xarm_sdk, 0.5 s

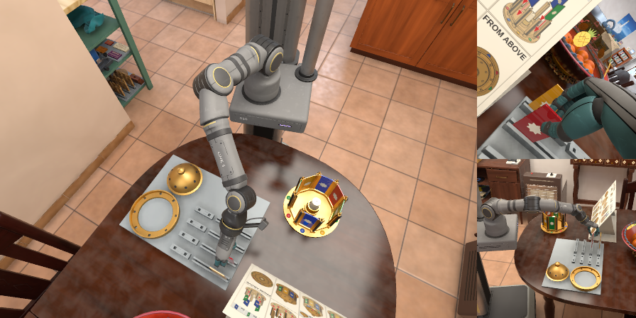R 663 11 107, 7 -2 -100, 96 -27 7, 13, tips 13 27 105, 18 52 105, 4 52 105. Base. Camera 776 93 918, -48 -13 -87, -22 97 -2
arm.set_servo_cartesian([662.8, 10.5, 106.8, 175.7, 0.1, 74.1])
arm.set_gripper_position(135)
arm.move_thumb(12.8, 26.7, 104.6)
arm.move_index(17.8, 52.0, 105.2)
arm.move_middle(3.8, 52.0, 105.3)
base.move(0.0, 0.0, 0.0)

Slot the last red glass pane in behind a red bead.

arm.set_servo_cartesian([662.6, 10.4, 105.8, 175.7, 0.1, 74.1])
arm.set_gripper_position(17)
arm.move_thumb(12.8, 32.8, 104.7)
arm.move_index(17.8, 47.0, 105.2)
arm.move_middle(3.8, 45.7, 105.4)
